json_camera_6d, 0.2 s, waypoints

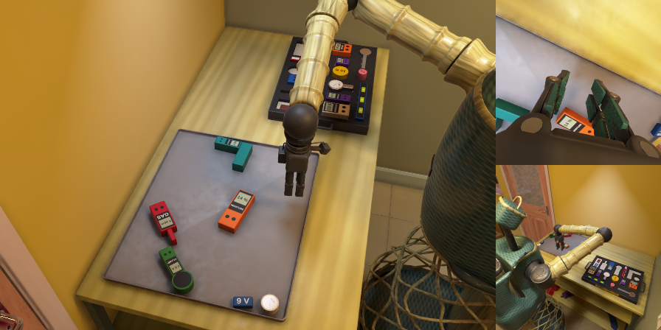R 129 51 1305, 1 68 74, -11 73 -67, 42. Base. Camera 1899, 0 -68 -73
{"arm": {"position": [0.129, 0.051, 1.305], "rotation": [0.994, 0.076, -0.079, -0.109, 0.733, -0.672], "gripper": 0.042}, "base": [0.000, 0.000, 0.000]}

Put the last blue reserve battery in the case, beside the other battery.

{"arm": {"position": [0.105, 0.088, 1.271], "rotation": [0.996, 0.067, -0.061, -0.090, 0.732, -0.676], "gripper": 0.042}, "base": [0.000, 0.000, 0.000]}
